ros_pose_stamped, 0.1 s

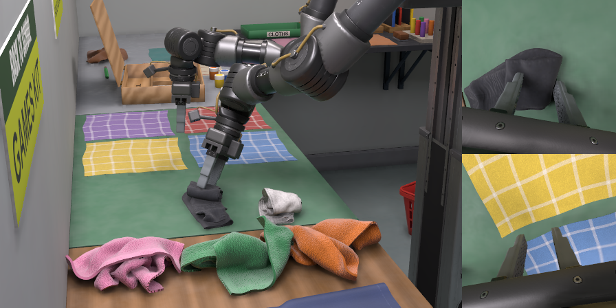R 490 -313 888, 7 -1 -100, -17 -99 0, 36. L 468 -58 827, 43 24 -87, -48 -76 -44, 44. Base. Camera 705 1404 1437, -18 -92 -34, -98 20 -1
right_pose: {position: {x: 0.4900, y: -0.3128, z: 0.8879}, orientation: {x: 0.996, y: -0.085, z: 0.033, w: 0.003}}
right_gripper: {position: 0.0360}
left_pose: {position: {x: 0.4683, y: -0.0582, z: 0.8267}, orientation: {x: -0.921, y: 0.294, z: -0.175, w: 0.184}}
left_gripper: {position: 0.0438}
base: {forward: 0.0000, left: 0.0000, turn_left: 0.000}

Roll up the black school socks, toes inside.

right_pose: {position: {x: 0.4907, y: -0.3130, z: 0.8874}, orientation: {x: 0.996, y: -0.085, z: 0.032, w: 0.003}}
left_pose: {position: {x: 0.4705, y: -0.0565, z: 0.8235}, orientation: {x: -0.922, y: 0.293, z: -0.175, w: 0.184}}
left_gripper: {position: 0.0358}
